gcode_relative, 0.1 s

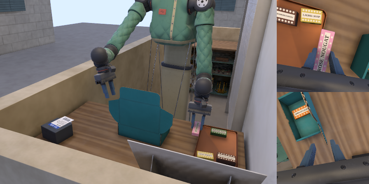R 928 38 234, 1 31 -95, 100 -5 0, 40. L 783 474 104, 25 4 -97, 17 -99 0, 33. Base. Camera 1795 709 709, -80 -46 -39, -51 86 2

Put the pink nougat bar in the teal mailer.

T2 G91 G1 X5.1 Y-22.0 Z0.3 A-0.2 B-0.1 C-0.6 S22.2
